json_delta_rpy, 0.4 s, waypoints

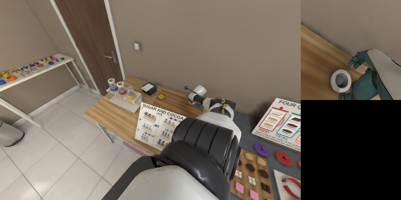R 163 -824 63, 0 0 -100, 16 -99 0, 68, tips 15 5 124, 24 88 125, 6 89 125, -10 40 66, -21 39 59. Base. Head -49 47. Camera 41 -68 757, 45 -51 -73, -75 -66 0

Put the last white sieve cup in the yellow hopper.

{"arm": {"position": {"x": 3.1, "y": -0.1, "z": -23.5}, "thumb": {"thumb_x": 0.0, "thumb_y": -0.3, "thumb_z": 0.0}, "index": {"index_x": 0.0, "index_y": 0.2, "index_z": 0.0}, "middle": {"middle_x": 0.0, "middle_y": 0.2, "middle_z": 0.0}, "ring": {"ring_x": 0.0, "ring_y": 0.6, "ring_z": -0.6}, "little": {"little_x": -0.5, "little_y": -0.1, "little_z": -0.5}}, "base": {"forward": -0.1, "left": -0.2, "turn_left": 0.0}}
